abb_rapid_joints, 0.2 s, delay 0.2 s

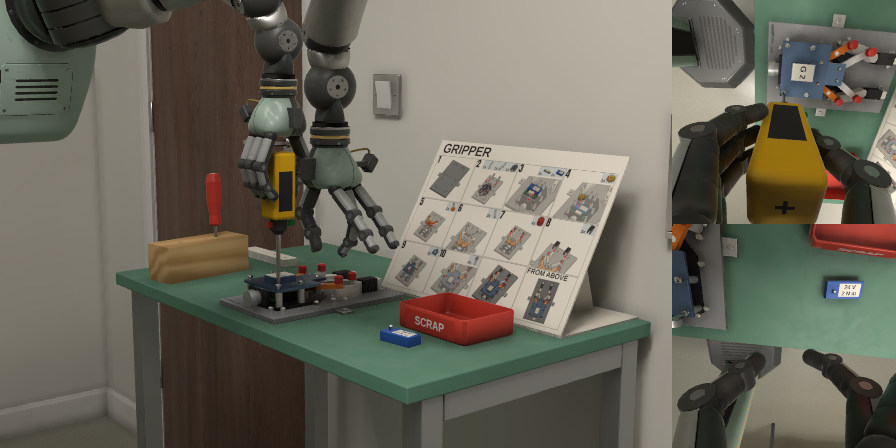R joints 113 49 -127 121 -66 3 -120, 440 -261 144, -1 0 -100, 15 -99 -1, 35, tips 0 -27 145, 23 102 129, 0 26 147, -23 102 129. L joints 118 -11 -118 90 -57 28 10, 455 -114 212, -1 2 -100, 100 -5 -1, 36, tips 0 27 144, 23 -23 146, 0 -26 146, -23 -24 146. Torso joints 778. Base. Camera -473 -1365 414, 63 76 -17, 77 -64 0
T_ROB_R: MoveAbsJ [112.6,49.0,-127.4,121.2,-65.5,2.9,-120.4], vmax, fine, tool0;
T_ROB_R: g_MoveTo 34.7;
T_ROB_R: Set_thumb [0.0,-26.8,144.6];
T_ROB_R: Set_index [23.0,102.4,129.0];
T_ROB_R: Set_middle [0.0,25.6,146.5];
T_ROB_R: Set_ring [-23.0,102.4,129.0];
T_ROB_L: MoveAbsJ [118.3,-11.3,-117.8,90.3,-57.0,28.0,9.8], vmax, fine, tool0;
T_ROB_L: g_MoveTo 35.8;
T_ROB_L: Set_thumb [0.0,27.2,144.2];
T_ROB_L: Set_index [23.0,-23.4,146.3];
T_ROB_L: Set_middle [0.0,-26.3,146.1];
T_ROB_L: Set_ring [-23.0,-23.9,146.0];
Set_torso [778.4];
Set_base [0.0,0.0,0.0];

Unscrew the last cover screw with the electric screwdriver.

T_ROB_R: MoveAbsJ [112.6,48.8,-127.3,121.3,-65.6,2.9,-120.1], vmax, fine, tool0;
T_ROB_R: g_MoveTo 34.8;
T_ROB_R: Set_thumb [0.0,-27.4,145.1];
T_ROB_R: Set_index [23.0,102.8,128.6];
T_ROB_R: Set_middle [0.0,25.3,147.0];
T_ROB_R: Set_ring [-23.0,102.8,128.6];
T_ROB_L: MoveAbsJ [120.0,-4.7,-115.3,95.6,-60.1,27.5,16.7], vmax, fine, tool0;
T_ROB_L: g_MoveTo 21.0;
T_ROB_L: Set_thumb [0.0,0.3,133.7];
T_ROB_L: Set_index [23.0,-8.5,141.6];
T_ROB_L: Set_middle [0.0,-9.5,141.1];
T_ROB_L: Set_ring [-23.0,-9.2,141.3];
Set_base [0.1,0.0,0.0];
